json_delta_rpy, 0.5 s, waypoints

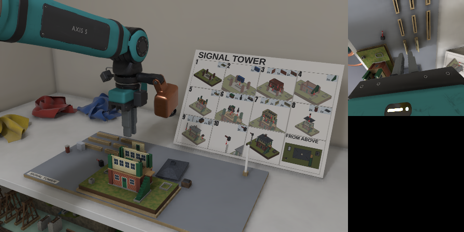R 680 -134 93, -1 0 -100, 99 -16 -1, 12. Camera -62 -475 450, 89 27 -36, 29 -96 2

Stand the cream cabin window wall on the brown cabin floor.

{"arm": {"position": {"x": -0.6, "y": -0.1, "z": -50.1}, "rotation": {"roll": 0.0, "pitch": -0.1, "yaw": 0.2}}}
